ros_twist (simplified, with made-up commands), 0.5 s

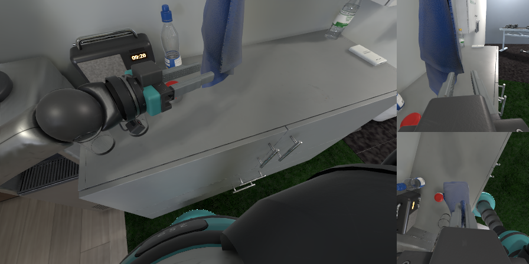R 411 -226 1321, 0 -6 -100, -95 -31 1, 5. L 333 -118 1092, 34 -92 -18, -94 -35 0, 30. Camera 76 -23 1299, 51 -18 -84, -33 -94 0

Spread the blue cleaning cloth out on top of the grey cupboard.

right_twist: {linear: {x: 0.000, y: 0.000, z: 0.000}, angular: {x: 0.00, y: 0.00, z: 0.00}}
right_gripper: {position: 0.000}
left_twist: {linear: {x: 0.000, y: 0.000, z: 0.000}, angular: {x: 0.00, y: 0.00, z: 0.00}}
left_gripper: {position: 0.030}
